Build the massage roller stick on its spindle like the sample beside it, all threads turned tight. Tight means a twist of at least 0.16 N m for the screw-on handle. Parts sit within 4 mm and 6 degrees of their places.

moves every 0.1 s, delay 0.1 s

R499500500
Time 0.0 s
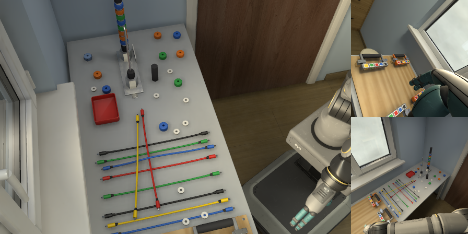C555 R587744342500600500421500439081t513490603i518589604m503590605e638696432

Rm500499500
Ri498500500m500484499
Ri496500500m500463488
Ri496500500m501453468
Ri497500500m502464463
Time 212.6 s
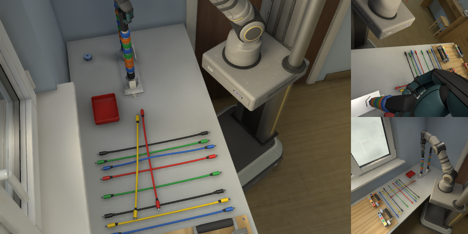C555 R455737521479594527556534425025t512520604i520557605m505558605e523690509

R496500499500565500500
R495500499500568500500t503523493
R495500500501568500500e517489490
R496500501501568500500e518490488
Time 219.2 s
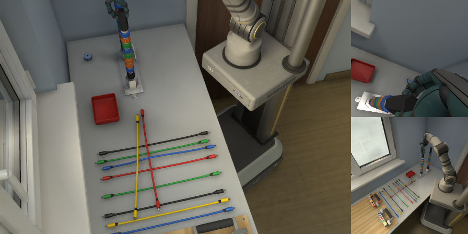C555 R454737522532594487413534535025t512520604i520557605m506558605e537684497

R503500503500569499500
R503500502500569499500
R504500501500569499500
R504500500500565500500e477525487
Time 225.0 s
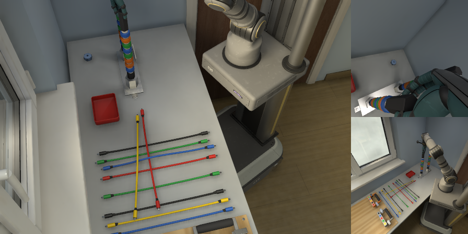C555 R454737523520594472445534576025t512520604i520557605m505558605e535688489

R504500500499564499500
R502500500499544499500e483518494
hold
R500500500500505500500
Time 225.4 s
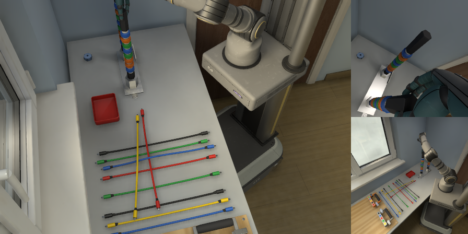C555 R455738523494594467518534592025t512520604i520557605m505558605e528696484

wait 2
Rt502517495i499491498m500491497
Rt501506499i500497499m500497499
R500500500499499500500t500499500i500501500m500501500
R499500500499495500500t500499500i500501500
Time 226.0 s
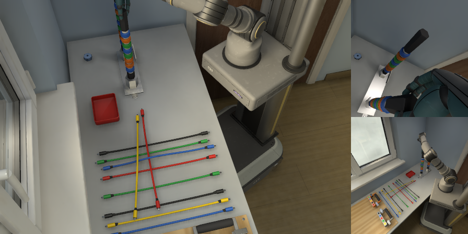C555 R455738523493594467519533592026t513520604i520558605m505558605e527697483

R498500500499476500500t500499500i500502500m500502500
R496500500499454500500t500498500i500502500m500503500
R495499500500440500500t500495500i500506500m500506500
R495499499500436500500t500493500i500508500m500507500
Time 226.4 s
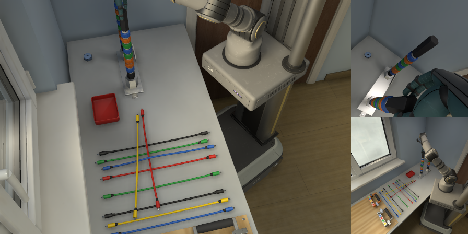C555 R455738523503594466493534594030t513517604i520560605m505560605e530694485

R496500497500435500500t500493500e516480522
R497500496500435500500t500497500i500503500m500503500e512482525
R498500495500435500500e509485526
R499499496500435500500e505488527
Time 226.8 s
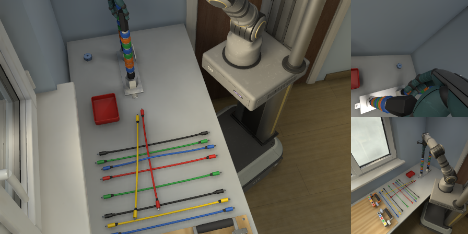C555 R454738522528594479426535557044t513510604i520567605m505567605e536686493

R500499496500435501500t500501500e500493524
R501499496500435501500
R502499496500435500500
R503500496500435500500
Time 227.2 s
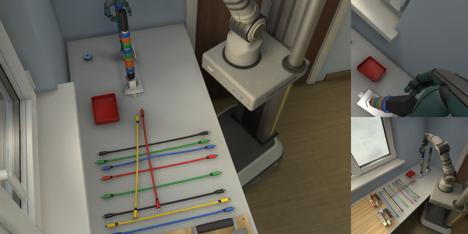C555 R454738521534594507408534483044t513511604i520567605m505567605e537683502

R503500497499435500500
R504500498499437500500
R503500500500448500500
R502500500500462500500t500503500i500497500m500497500
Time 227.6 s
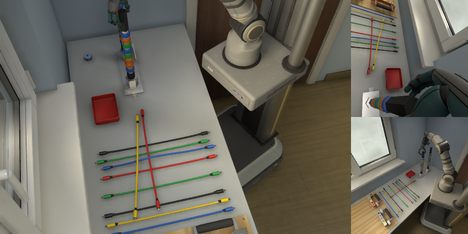C555 R455737521518594529451534420044t513511604i520567605m505567605e532685507

R501500500500479500500t500505500i500495500m500495500
R501500500500491500500t500505500i500495500m500495500
R500500500t500505500i500495500m500495500
Rt500504500i500495500m500495500
